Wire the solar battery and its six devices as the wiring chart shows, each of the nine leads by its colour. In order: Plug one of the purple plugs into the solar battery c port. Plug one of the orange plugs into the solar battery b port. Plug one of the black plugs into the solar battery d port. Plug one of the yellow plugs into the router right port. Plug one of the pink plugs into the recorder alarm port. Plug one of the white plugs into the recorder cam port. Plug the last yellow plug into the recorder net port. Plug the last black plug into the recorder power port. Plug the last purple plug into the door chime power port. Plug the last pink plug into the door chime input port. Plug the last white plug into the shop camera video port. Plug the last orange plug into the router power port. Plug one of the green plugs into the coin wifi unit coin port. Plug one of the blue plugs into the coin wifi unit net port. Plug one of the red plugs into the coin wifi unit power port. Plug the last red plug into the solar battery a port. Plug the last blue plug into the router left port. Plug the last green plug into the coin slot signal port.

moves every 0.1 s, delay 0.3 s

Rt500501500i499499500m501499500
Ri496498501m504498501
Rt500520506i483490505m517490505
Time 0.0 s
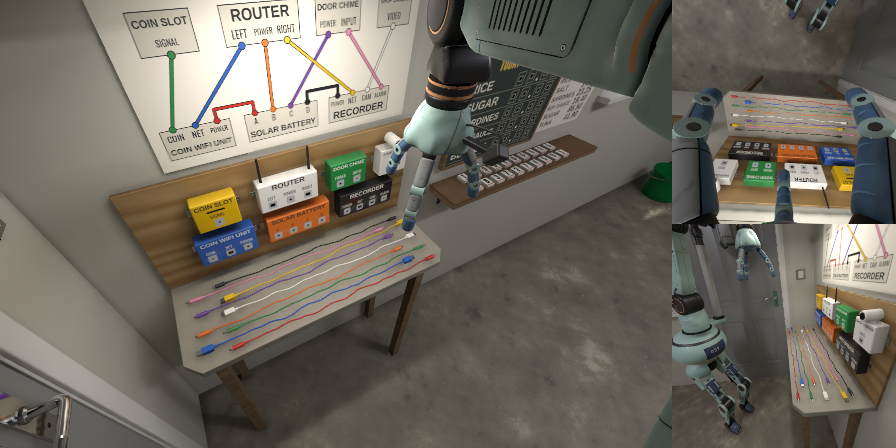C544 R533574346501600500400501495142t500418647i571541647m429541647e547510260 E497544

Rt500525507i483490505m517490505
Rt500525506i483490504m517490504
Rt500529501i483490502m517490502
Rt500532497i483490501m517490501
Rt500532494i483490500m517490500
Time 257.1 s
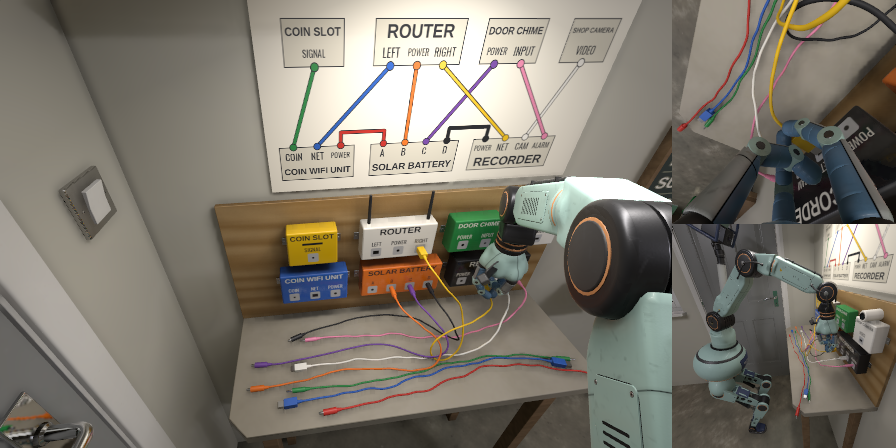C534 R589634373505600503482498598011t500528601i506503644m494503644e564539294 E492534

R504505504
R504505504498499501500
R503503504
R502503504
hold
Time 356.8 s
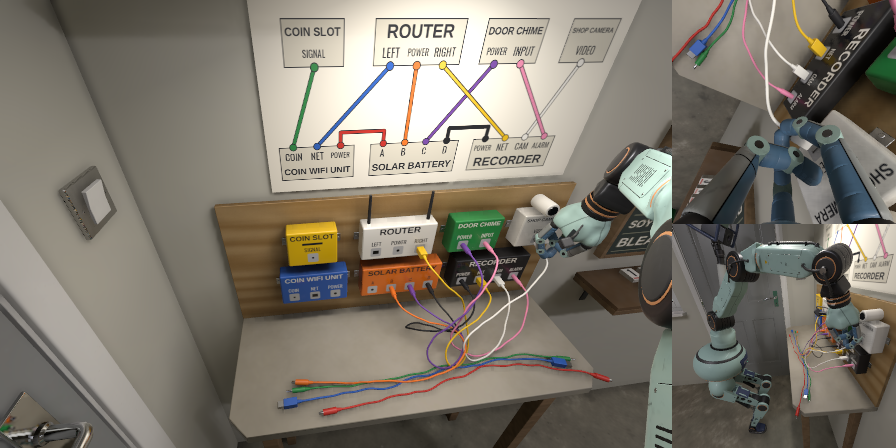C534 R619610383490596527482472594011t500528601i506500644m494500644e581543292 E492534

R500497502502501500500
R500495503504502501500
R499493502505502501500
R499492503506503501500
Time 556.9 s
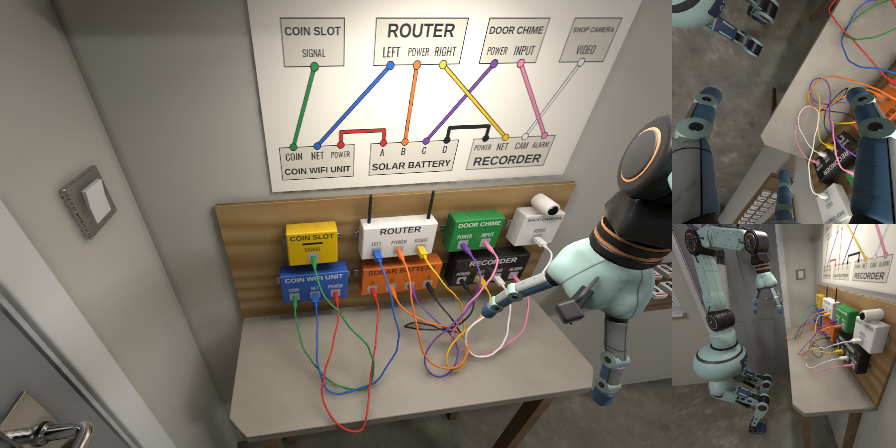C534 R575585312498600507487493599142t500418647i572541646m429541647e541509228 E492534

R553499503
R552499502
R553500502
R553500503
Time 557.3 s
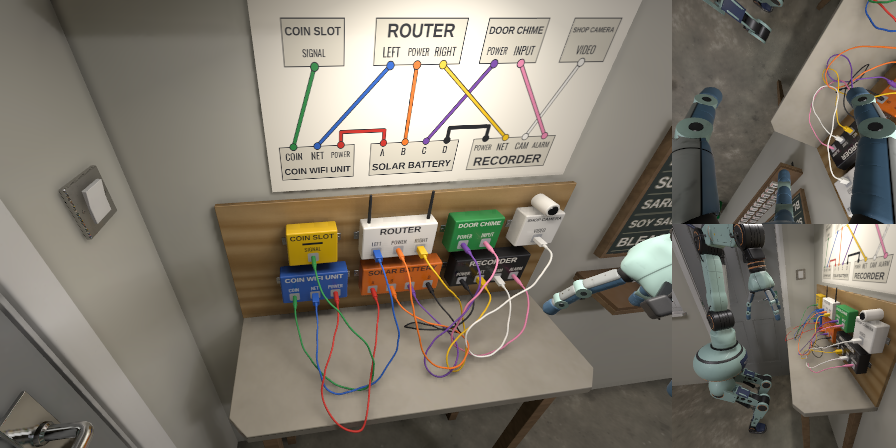C534 R597585313498600506487493599142t500418647i572541646m429541647e545510240 E492534

R551500503
R547500503
R537500502
R526500501
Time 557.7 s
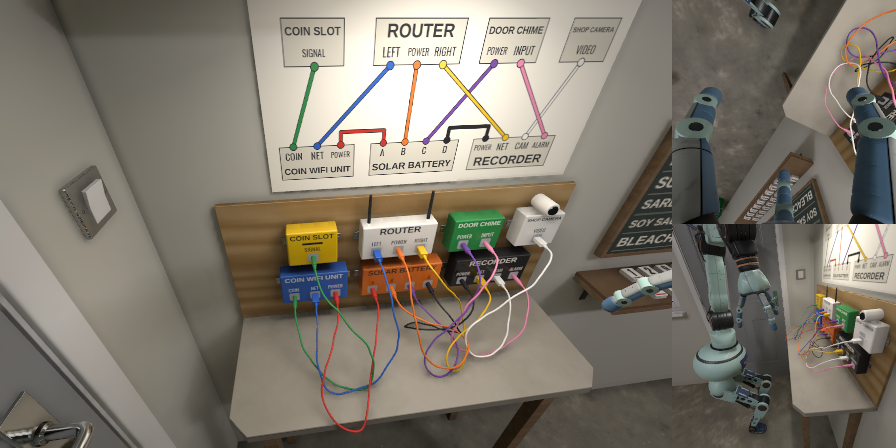C534 R620584314498600506487494599142t500418647i572541646m429541647e555512251 E492534

R514500501
hold
R500500500
hold
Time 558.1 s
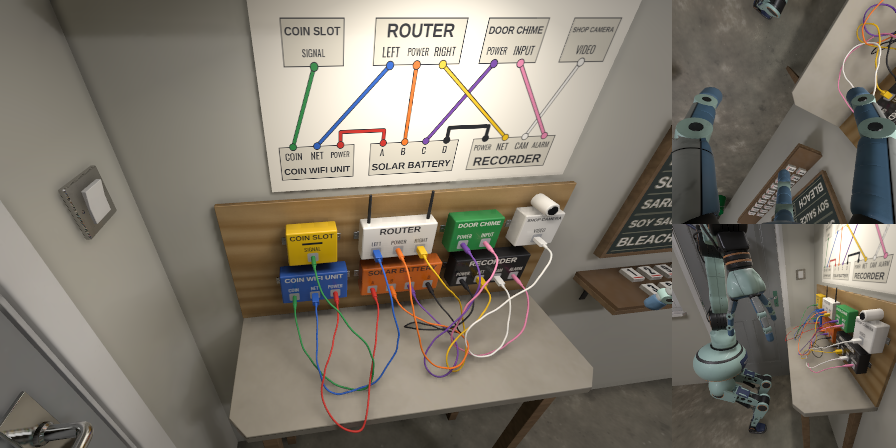C534 R634584315498600506487494599142t500418647i572541646m429541647e566516258 E492534

hold
hold
hold
hold
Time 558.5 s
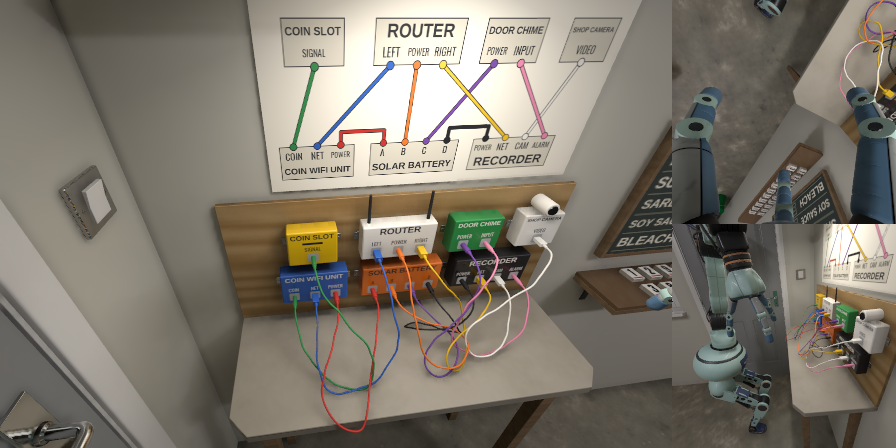C534 R634584315499600506487494599142t500418647i572541646m429541647e567516258 E492534

hold
hold
hold
hold
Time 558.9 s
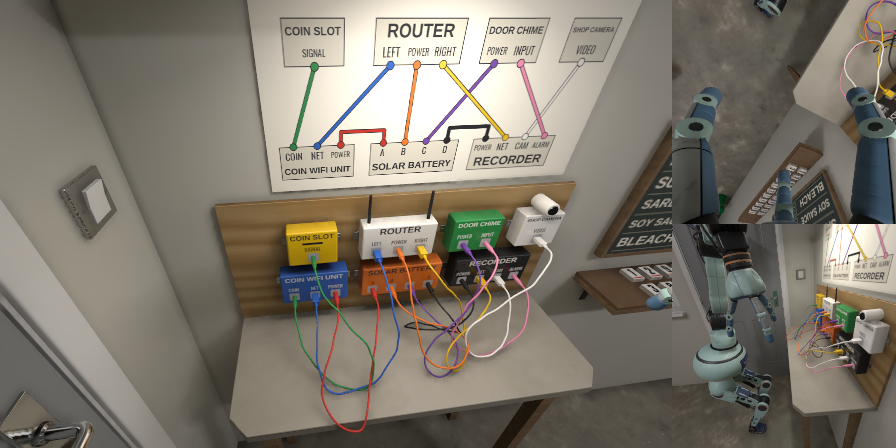C534 R634584315499600506487494599142t500418647i572541646m429541647e567516258 E492534

hold
hold
hold
hold
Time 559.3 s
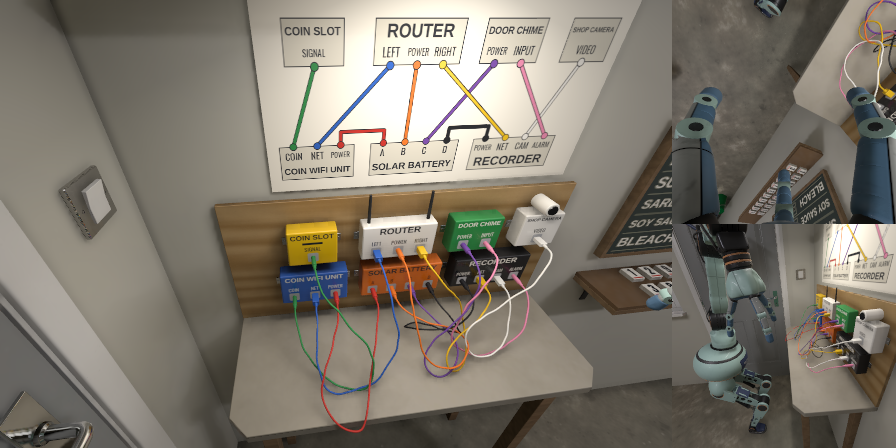C534 R634584315499600506487494599142t500418647i572541646m429541647e567516258 E492534

done
